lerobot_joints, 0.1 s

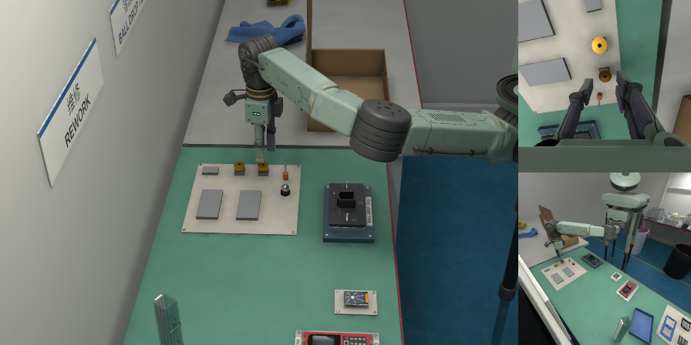R joints -23 108 89 87 72 91 -43, 738 -213 74, 0 0 -100, -38 -93 0, 38. Torso joints 569. Base. Camera 892 1244 1059, -8 -81 -58, -99 13 -4
{"j1.pos": -22.7, "j2.pos": 108.1, "j3.pos": 89.4, "j4.pos": 87.3, "j5.pos": 72.0, "j6.pos": 91.2, "j7.pos": -42.9, "grip.pos": 32, "t1.pos": 569.5, "forward.pos": 0.0, "left.pos": 0.0, "turn_left.pos": 0.0}

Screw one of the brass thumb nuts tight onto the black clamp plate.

{"j1.pos": -22.6, "j2.pos": 106.5, "j3.pos": 91.0, "j4.pos": 88.4, "j5.pos": 73.5, "j6.pos": 89.3, "j7.pos": -43.6, "grip.pos": 32, "t1.pos": 569.4, "forward.pos": -0.2, "left.pos": -0.1, "turn_left.pos": 0.0}
